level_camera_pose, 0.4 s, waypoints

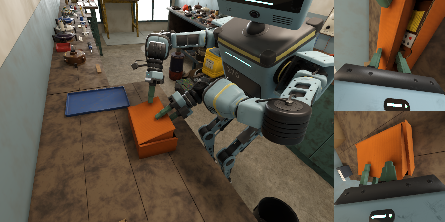R -38 452 613, -8 85 -52, -31 47 83, 0. L 13 480 522, -77 57 -29, 54 82 19, 39. Base. Camera 574, 5 64 77, 100 -7 0
R490613403492585448469547583000 L503620381423557471554582519039 B500500500

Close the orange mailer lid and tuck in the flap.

R491615403492585449469547583000 L508616382423557471554582520039 B500500501
